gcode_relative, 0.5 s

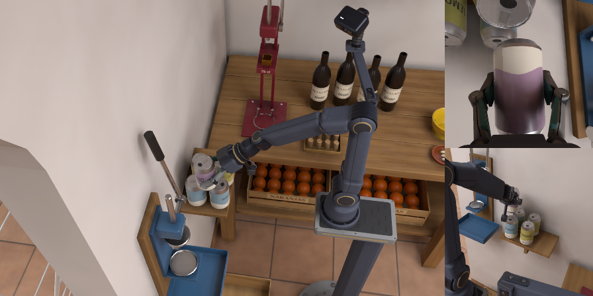R 551 33 187, 76 23 -61, -29 96 0, 63. Camera 307 851 1374, 13 -61 -78, -99 -17 -4

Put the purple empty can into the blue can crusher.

G91 G1 X-5.3 Y104.8 Z-19.0 A0.4 B-1.6 C-12.8 S58.0
